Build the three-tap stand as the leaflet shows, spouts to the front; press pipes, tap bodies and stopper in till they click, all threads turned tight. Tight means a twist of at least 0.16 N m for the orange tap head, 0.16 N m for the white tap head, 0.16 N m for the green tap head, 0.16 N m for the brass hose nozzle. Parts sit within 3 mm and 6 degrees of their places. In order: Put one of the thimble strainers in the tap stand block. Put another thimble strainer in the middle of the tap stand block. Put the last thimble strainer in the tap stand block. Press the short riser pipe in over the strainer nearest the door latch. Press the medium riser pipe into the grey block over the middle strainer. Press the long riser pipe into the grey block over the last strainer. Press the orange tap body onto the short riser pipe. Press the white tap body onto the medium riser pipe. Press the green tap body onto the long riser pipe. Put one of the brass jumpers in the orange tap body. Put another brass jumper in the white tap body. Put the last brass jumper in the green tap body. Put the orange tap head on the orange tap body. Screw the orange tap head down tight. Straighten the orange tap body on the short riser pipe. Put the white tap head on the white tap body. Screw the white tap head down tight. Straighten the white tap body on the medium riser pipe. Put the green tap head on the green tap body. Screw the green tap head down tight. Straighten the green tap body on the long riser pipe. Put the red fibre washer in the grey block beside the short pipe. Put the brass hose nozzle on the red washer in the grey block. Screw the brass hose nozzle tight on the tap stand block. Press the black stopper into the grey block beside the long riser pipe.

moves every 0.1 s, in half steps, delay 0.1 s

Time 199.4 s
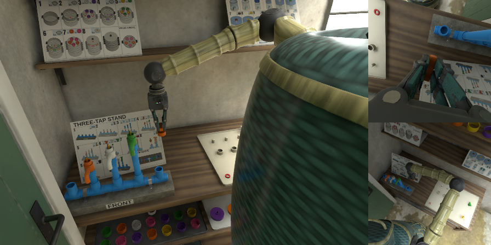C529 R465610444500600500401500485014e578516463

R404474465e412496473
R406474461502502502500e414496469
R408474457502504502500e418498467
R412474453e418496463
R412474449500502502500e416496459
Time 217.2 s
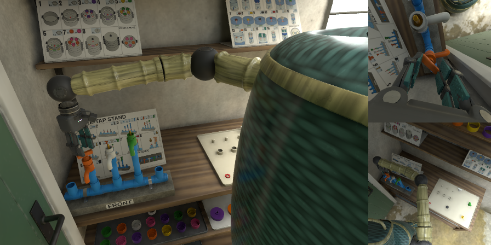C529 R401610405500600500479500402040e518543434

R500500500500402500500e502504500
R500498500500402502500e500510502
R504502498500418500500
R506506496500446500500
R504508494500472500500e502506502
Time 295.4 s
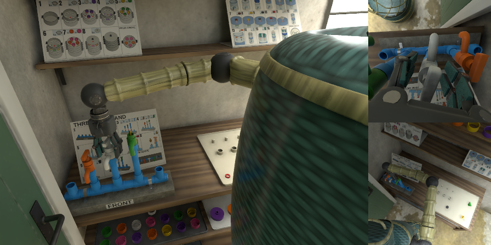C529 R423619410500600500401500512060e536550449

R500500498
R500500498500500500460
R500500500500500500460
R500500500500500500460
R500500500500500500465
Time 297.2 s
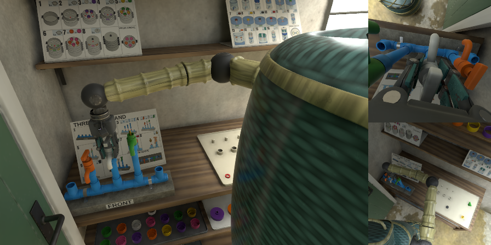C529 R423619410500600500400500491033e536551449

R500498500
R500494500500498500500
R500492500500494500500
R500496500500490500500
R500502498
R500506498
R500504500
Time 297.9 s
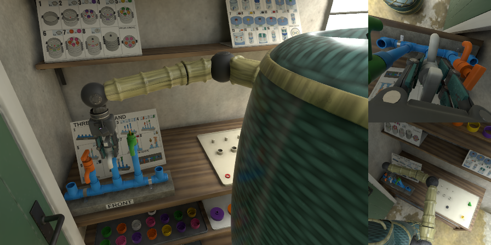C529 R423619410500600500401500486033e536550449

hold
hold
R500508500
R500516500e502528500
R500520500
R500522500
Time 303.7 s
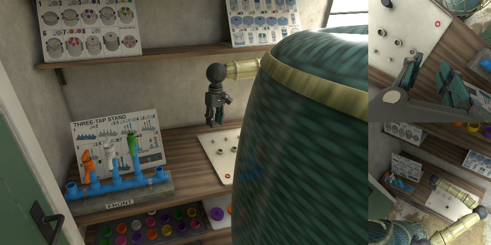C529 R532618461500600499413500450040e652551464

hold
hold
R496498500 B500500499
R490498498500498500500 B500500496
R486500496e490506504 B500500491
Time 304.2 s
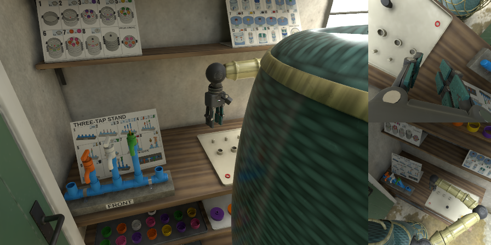C529 R531618461500600499413500450040e651551464

R486500496500498500500e490508504 B500500486
R484500496502496500500 B500500483
R478500496502494500500 B500500481
R470500494500494500500 B500500481
R466500492500494500500 B500500482
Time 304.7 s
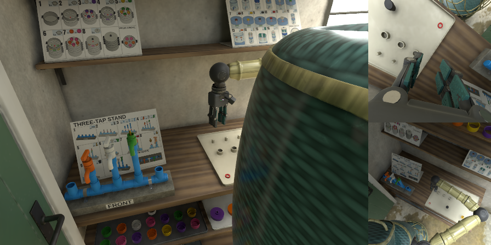C529 R536618462500600500412500452040e656551461

R466500492500494500500e472508510 B500500485
R468498494 B500500489
R470500494500496502500 B500500494
R474502494500496500500
R478498496500496500500
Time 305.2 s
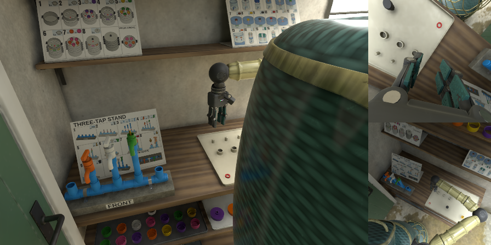C529 R534618462500600500413500451040e655552460

R484498498
R492498498500498500500
R496500498
hold
hold
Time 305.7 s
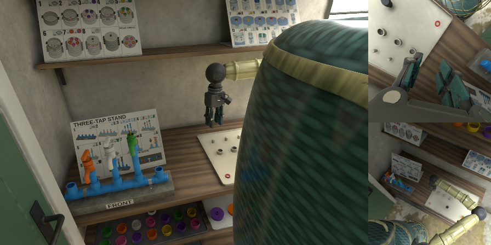C529 R531618461500600500414500450040e651551461

hold
hold
R520506508500498500500
R542514518500496500500
R566520529500494500500e558506479
R582526537500492500500e572512471
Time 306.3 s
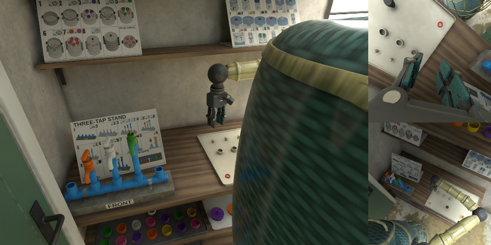C529 R537620464500600500415500448040e659552458

R588528541500490500500e580514465
R590528541500490500500e576508463
R590532539500492500500e574508461
R590530543500492500500e568506461
R590530543500492500500e564502461
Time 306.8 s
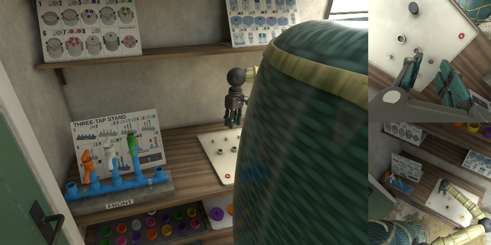C529 R558627474500600499419500441040e676554450

R592530541502490498500e560502461
R592528541502490498500e560502459
R590528541500492500500e552504460
R590530541500492500500e546504462
R590530541500490500500e544506462
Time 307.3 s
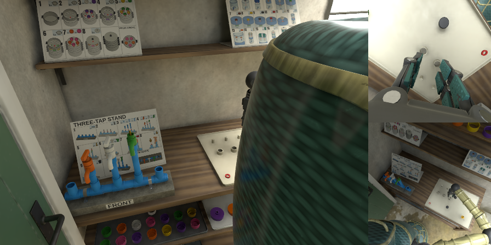C529 R584635486500600499424500435040e692555439

R590528541502490500500e540500464
R590528541502492500500e536502466
R590528541502492500500e532504468
R590530541500492498500e530502470
R590528541500492498500e524504474
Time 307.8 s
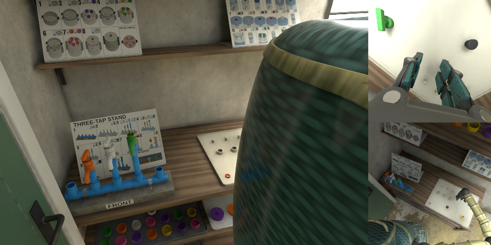C529 R608644498499600500430499428040e703556429

R588530541502490500500
R590530541502490500500
R588528541502492500500
R582528537500492498500e512508486
R572530533500492498500
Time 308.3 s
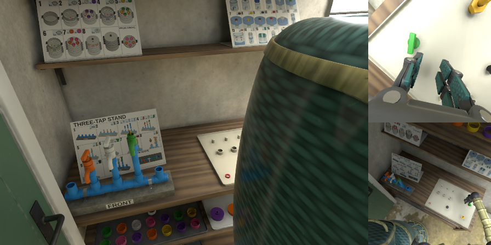C529 R633652509499600500437499423040e709556423

R550530522
R530522514502498500500
R512514506
R502502500
hold
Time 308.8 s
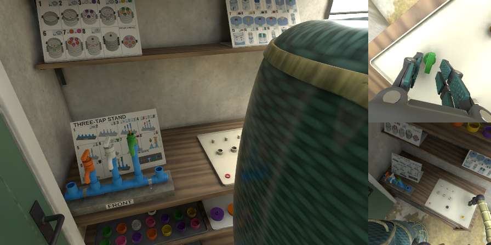C529 R646659515500600500440499420040e710558422

hold
R498516500500496500500
R496532500500494500500
R496536500
R498530500
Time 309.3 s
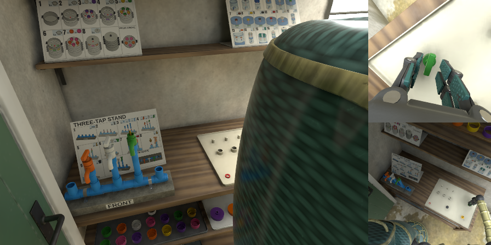C529 R645663515500600500442499419040e709559423

R500518498
hold
hold
R498498498502500500460
hold
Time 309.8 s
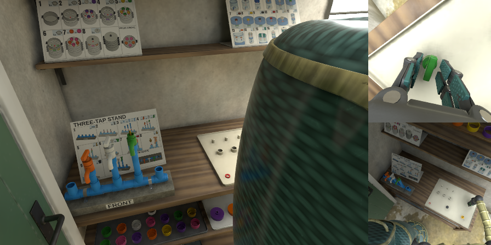C529 R645667515500600500442500418040e708560424

hold
hold
hold
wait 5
R500498500
hold
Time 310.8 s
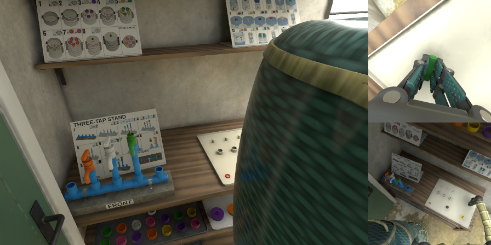C529 R645667515500600500442500418014e708560424

hold
hold
R486478492e504500496
R470460484500504498500e506494494
R444452471500508498500e500490502
R420450461498510500500e496488506
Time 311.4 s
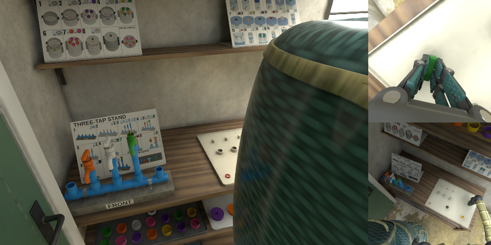C529 R641662513500600501440501420014e709559423

R408454455498510500500e490492512
R404458455498510500500e486494516
R404462453498512500500e482498520
R404462453500512500500
R404462453500512500500
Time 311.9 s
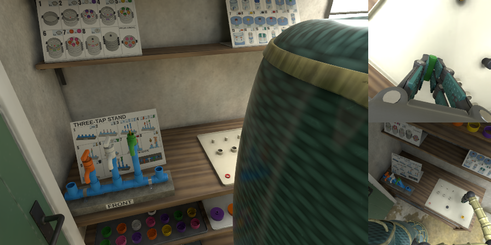C529 R619651502500600500433501426014e706557426

R402460453498512502500
R402462453498510502500e464498534
R404462455500510500500e460502536
R404462453500512500500e456502538
R404462453498512500500e454494540
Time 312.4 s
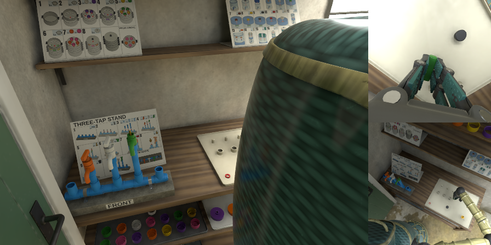C529 R591640488500600501425501434014e695556437

R404462453498512500500e448494542
R404460453500510500500e444496541
R404460453500510500500e442492541
R404462455500512502500e436494541
R404464453498512502500e430494541
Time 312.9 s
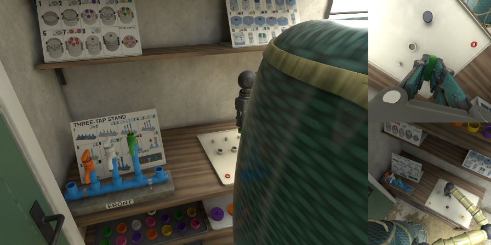C529 R565629475500600501418501443014e679554448

R404464453498512500500e428490541
R406460453500510500500e422492539
R404460453500510500500e420492537
R404462453500512500500e416490535
R404462453500512500500e410486533
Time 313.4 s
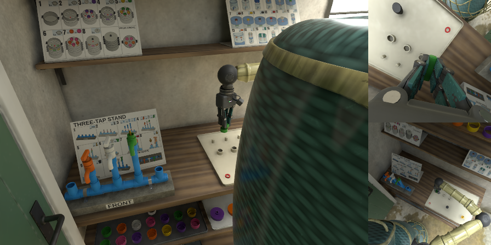C529 R542620463500600500413500451014e662552457

R404462453500512500500e408486529
R406462453500510500500e406486525
R404462455500510502500e404482523
R404464453500512502500e404484519
R406460453500512500500e398480513
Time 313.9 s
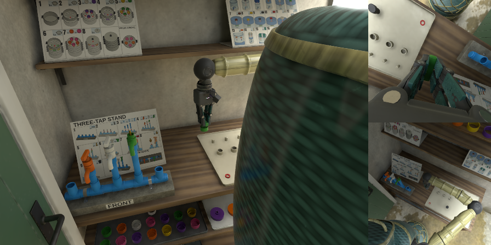C529 R516610451500600500408501461014e635548465

R406458453500512500500e398482509
R404462453500512502500
R404464453500510502500e398478499
R406462453500510500500e398482495
R406462453500512500500e400484491
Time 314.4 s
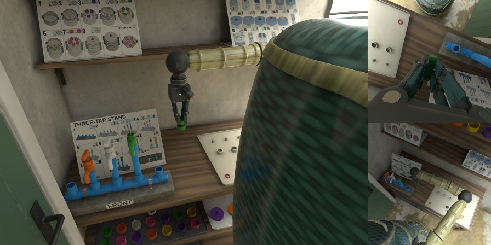C529 R490599438500600500404500471014e607542467

R406460453500512502500e398478485
R406462453500510502500e402476481
R406462453500510502500e404476477
R406462455500512502500e400476471
R410468455500512500500e408480469
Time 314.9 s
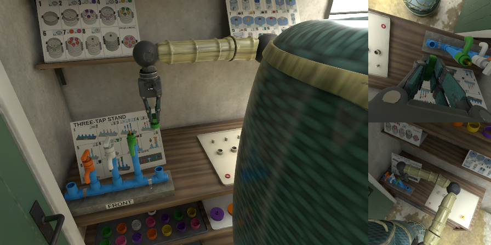C529 R464588425501600500402500482014e579536462

R420474459500510500500e420480469
R438488469502506502500e440490475
R460500480502504502500e462500484
R482504490500502502500
hold
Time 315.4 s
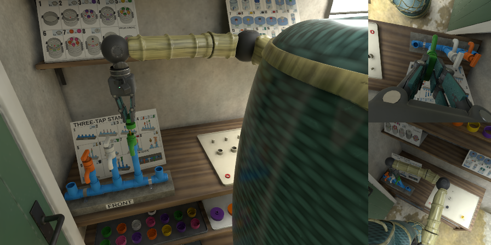C529 R445584415501600500401501490014e558532454

R500498502
hold
R500502500
R500514498
R500524498
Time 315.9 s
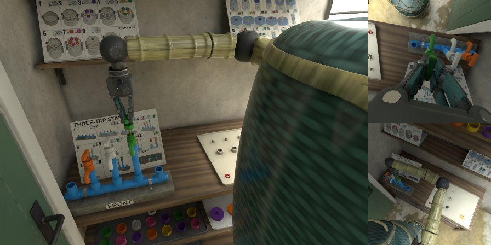C529 R444584415500600500401500490014e559532454

R500528498e500518502
R500526498e500520502
R500526500e502514502
R500522500e502514502
R500512500e498508500
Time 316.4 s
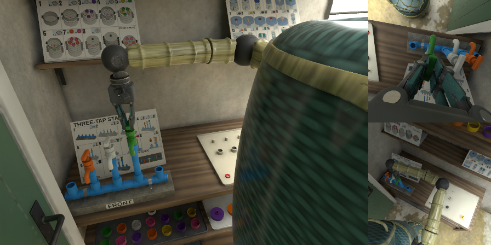C529 R444591415500600500401500490014e558536455

hold
hold
hold
R500510500
R500516500500508500500
R500516500500544500500e504508502
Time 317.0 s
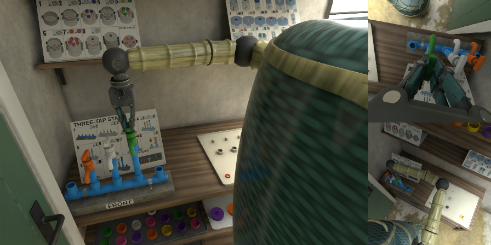C529 R445592415500600501400500492014e558537455

R500516500498580500500e504506502
R500516500498598500500e504504502
R500516500500600500500e500500500
R500512500500568500500e500500500
R500506500498528500518e504504502
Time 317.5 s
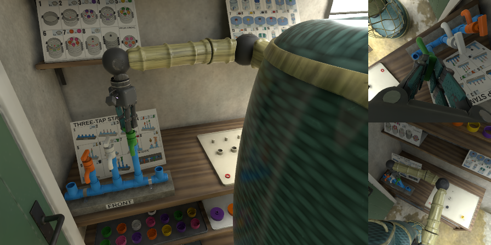C529 R445592415500600501422499563014e558535455

R498504502
hold
R500496498
hold
hold
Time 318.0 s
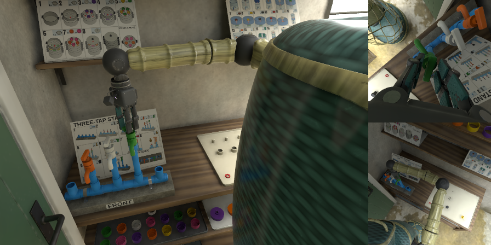C529 R445593415500600500424500565032e559536455

hold
hold
hold
hold
R502500500
hold
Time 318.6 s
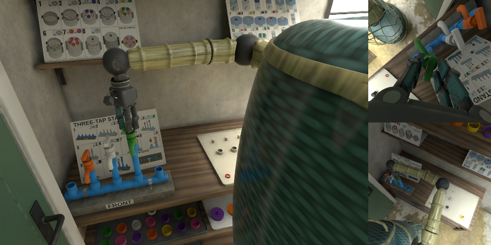C529 R444593415500600500424500565032e559536455

R500500500
hold
R500500500500498500508
R500482500500490500500
R500460500500478500500e500480498
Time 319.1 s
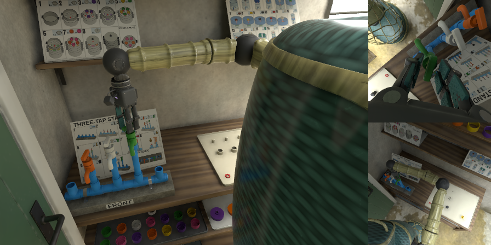C529 R445591415500600500422500563040e559535455

R500464498502450500500e498490498
R500486498502418500500e500502500
R498500498500404500500e498510500
R500502500500402500500e496514500
R500500500500400500500e498508500
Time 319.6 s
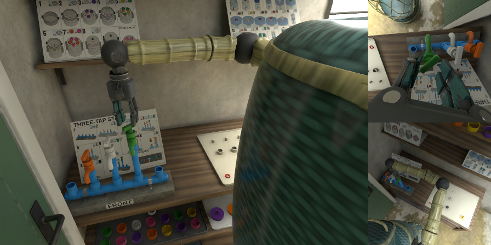C529 R444587415500600500400500495040e559535455

R500498500500400500500e498508500
R500500500500400498500e500506500
R500502500500400500500e498508500
R500500500500400500500e498508500
R502500500500400500500e498508500
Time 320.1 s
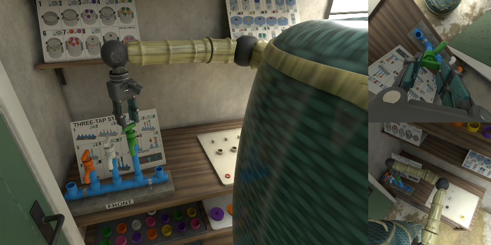C529 R444587415500600500446500416040e558537455

R500500498500400500500e500506500
R500500498500400500500e500504500
R500500500500400500500e498508500
R500500500500402500500e498510500
R500500500500402500500e500504500
